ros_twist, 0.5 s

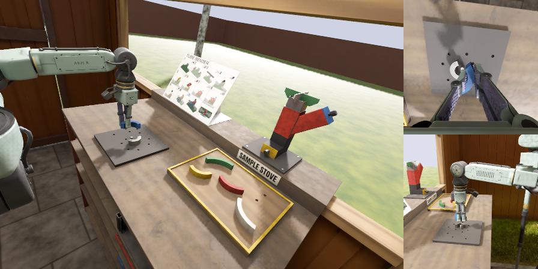R 672 185 97, -1 0 -100, 23 97 0, 15. Base. Camera 191 -364 494, 79 34 -50, 48 -86 17

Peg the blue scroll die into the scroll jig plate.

twist: {linear: {x: -0.002, y: 0.011, z: -0.035}, angular: {x: -0.01, y: 0.00, z: 0.05}}
gripper: {position: 0.000}
cmd_vel: {linear: {x: 0.000, y: 0.000}, angular: {z: 0.000}}
